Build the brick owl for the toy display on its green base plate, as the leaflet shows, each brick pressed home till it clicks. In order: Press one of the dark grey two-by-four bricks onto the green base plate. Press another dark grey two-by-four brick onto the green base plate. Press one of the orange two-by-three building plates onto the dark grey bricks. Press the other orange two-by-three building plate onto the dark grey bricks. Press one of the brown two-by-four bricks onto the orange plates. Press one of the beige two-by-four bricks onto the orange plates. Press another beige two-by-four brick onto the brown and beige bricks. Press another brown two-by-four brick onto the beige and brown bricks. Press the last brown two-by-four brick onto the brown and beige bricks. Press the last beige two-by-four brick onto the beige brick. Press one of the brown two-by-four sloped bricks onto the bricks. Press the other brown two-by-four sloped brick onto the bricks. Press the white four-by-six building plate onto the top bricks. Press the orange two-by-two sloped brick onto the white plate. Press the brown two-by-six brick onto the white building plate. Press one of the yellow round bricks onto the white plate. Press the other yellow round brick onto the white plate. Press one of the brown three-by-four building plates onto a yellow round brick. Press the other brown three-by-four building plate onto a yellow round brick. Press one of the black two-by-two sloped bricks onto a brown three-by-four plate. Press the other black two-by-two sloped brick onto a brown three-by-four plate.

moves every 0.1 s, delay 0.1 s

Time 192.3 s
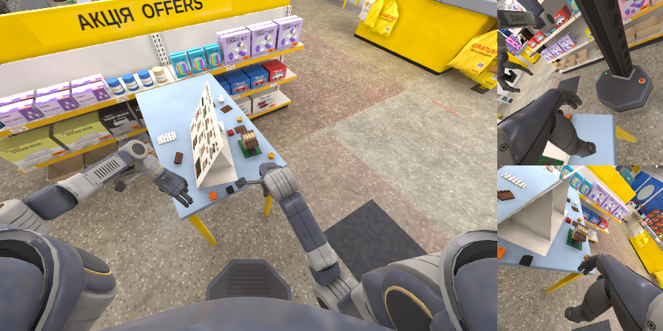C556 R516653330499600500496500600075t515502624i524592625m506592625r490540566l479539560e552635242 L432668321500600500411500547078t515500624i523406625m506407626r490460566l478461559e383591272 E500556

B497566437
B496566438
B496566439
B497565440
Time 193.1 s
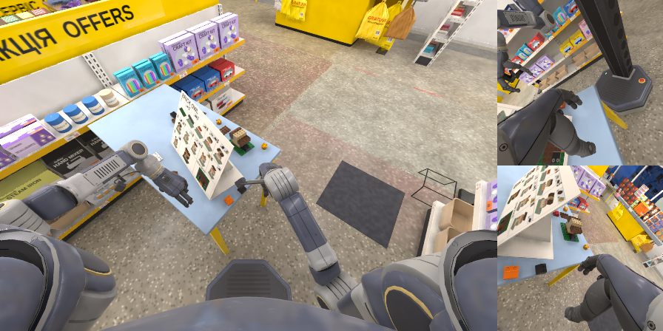C556 R516653330499600500496500600075t515502624i524592625m506592625r490540566l479539560e553635242 L432668321500600500411500547078t515500624i523406625m506407626r490460566l478461559e384591272 E500556

B497559444
B497558445
B497557447
B496555449
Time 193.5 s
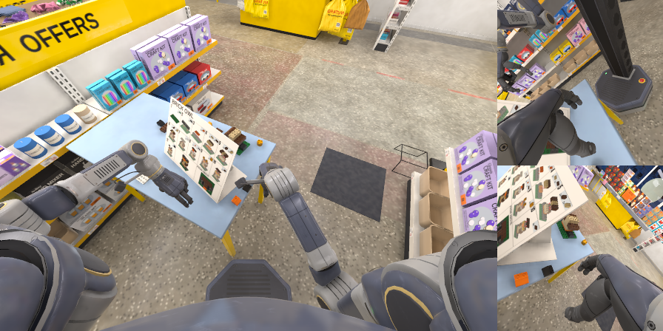C556 R516653330499600500496500600075t515502624i524592625m506592625r490540566l479539560e556635244 L432668321500600500411500547078t515500624i523406625m506407626r490460566l478461559e386591270 E500556

B496553450
B497551452
B497549454
B497547456
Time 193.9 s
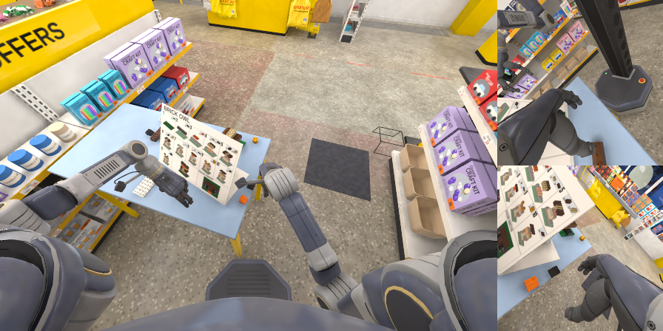C556 R516653330499600500496500600075t515502624i524592625m506592625r490540566l479539560e554635242 L432668321500600500411500547078t515500624i523406625m506407626r490460566l478461559e385591272 E500556

B496545457
B497543460
B497540462
B497538465
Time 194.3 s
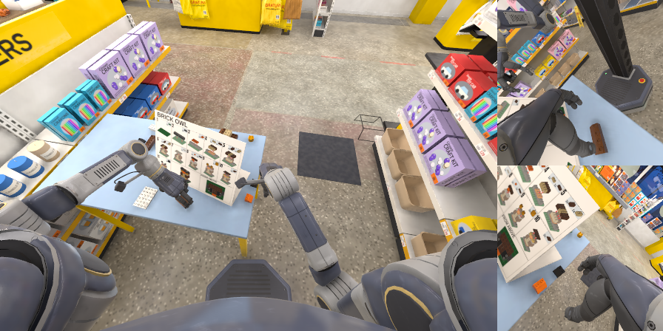C556 R516653330499600500496500600075t515502624i524592625m506592625r490540566l479539560e554635242 L432668321500600500411500547078t515500624i523406625m506407626r490460566l478461559e385591271 E500556

B497535467
B497533469
B497530472
B498527475
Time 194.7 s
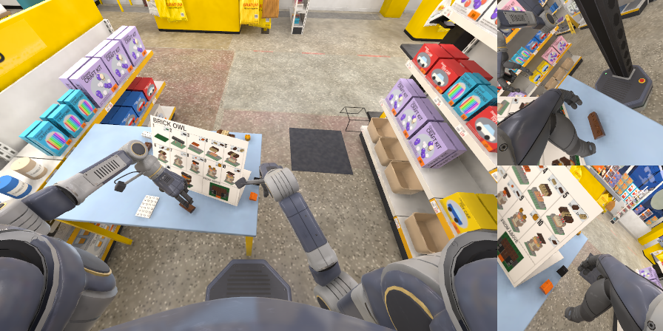C556 R516653330499600500496500600075t515502624i524592625m506592625r490540566l479539560e555635242 L432668321500600500411500547078t515500624i523406625m506407626r490460566l478461559e385591270 E500556

B498524477
B498521480
B498518483
B498516485
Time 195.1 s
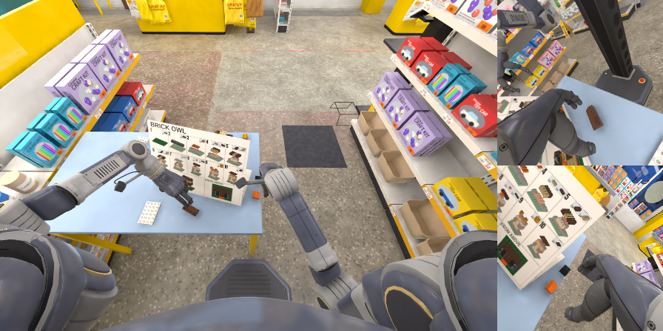C556 R516653330499600500496500600075t515502624i524592625m506592625r490540566l479539560e556635243 L432668321500600500411500547078t515500624i523406625m506407626r490460566l478461559e386591270 E500556

B499513488
B499510491
B499506494
B500503496
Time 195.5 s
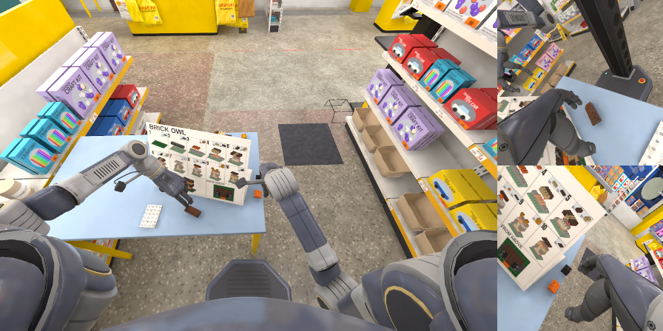C556 R516653330499600500496500600075t515502624i524592625m506592625r490540566l479539560e556635243 L432668321500600500411500547078t515500624i523406625m506407626r490460566l478461559e386591270 E500556

hold
hold
hold
hold
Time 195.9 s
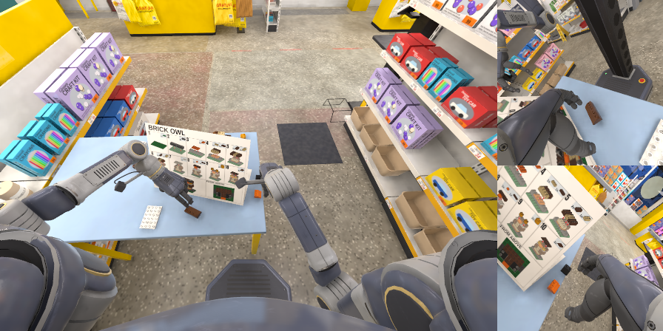C556 R516654330499600500496500600075t515502624i524592625m506592625r490540566l479539560e556635243 L432668321500600500411500547078t515500624i523406625m506407626r490460566l478461559e386591269 E500556

L506504495500499500500
L512508491
L517511488500498500500
L518513487
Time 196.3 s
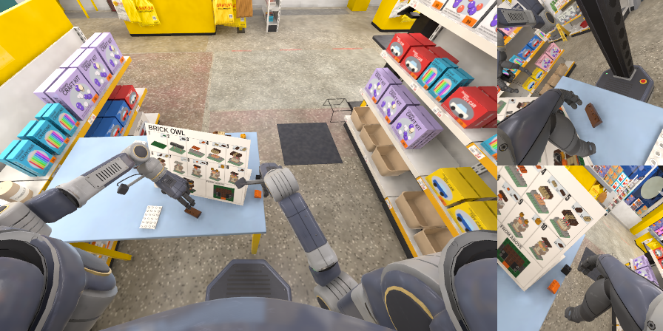C556 R516653330499600500496500600075t515502624i524592625m506592625r490540566l479539560e556635243 L435671318500600500411500545078t515500624i523406625m506407626r490460566l478461559e387593268 E500556

L516512488501498500500
L512508492
L507504495500499501500
hold
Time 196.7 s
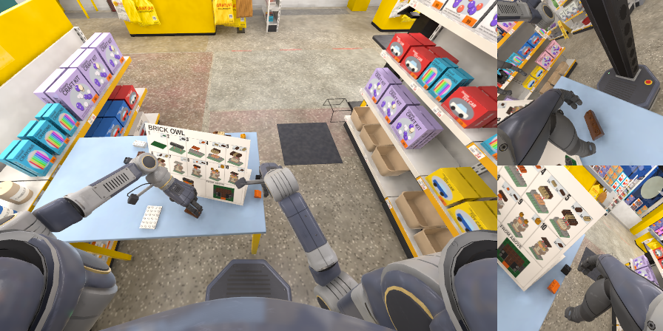C556 R516653330499600500496500600075t515502624i524592625m506592625r490540566l479539560e556635243 L441675314500600500410500543078t515500624i523406625m506407626r490460566l478461559e387596266 E500556

hold
hold
hold
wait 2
L501508499e502502503
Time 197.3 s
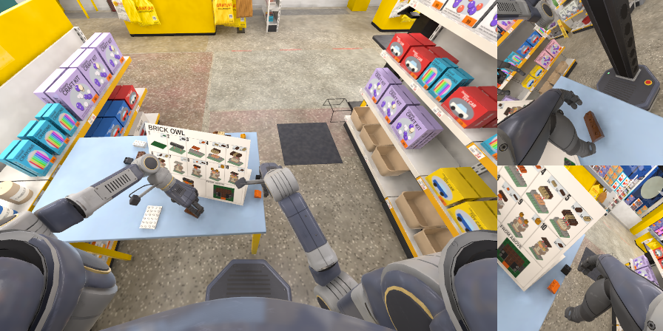C556 R516653330499600500496500600075t515502624i524592625m506592625r490540566l479539560e556635243 L442675314500600500410500543078t515500624i523406625m506407626r490460566l478461559e388596266 E500556

L501516500e505506504
L501520500500500499500e507509503
L501520499
L501516499500499500500
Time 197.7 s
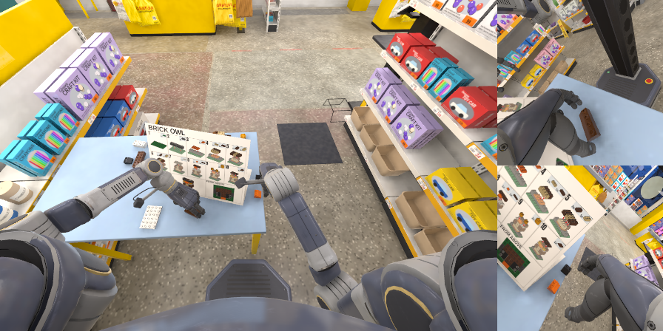C556 R516653330499600500496500600075t515502624i524592625m506592625r490540566l479539560e556635243 L442684314501600500410501543078t515500624i523406625m506407626r490460566l478461559e390600267 E500556

L500511499t500496500i500505500m500504500
L500505499t500495500i500506500m500505500
L501501500t500495500
Lt500495500i500506500m500505500
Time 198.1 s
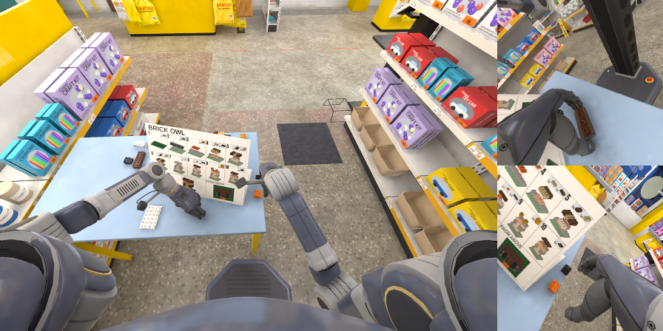C556 R516653330499600500496500600075t515502624i524592625m506592625r490540566l479539560e556635243 L442687314500600500409500542069t515496624i523412625m506411626r490460566l478461559e392601267 E500556

Lt500495500i500506500m500505500
Lt500495500i500506500m500505500
Lt500496500i500505500m500505500
Lt500501500i501500500m500505500
Lt500495500i500502500m500502499
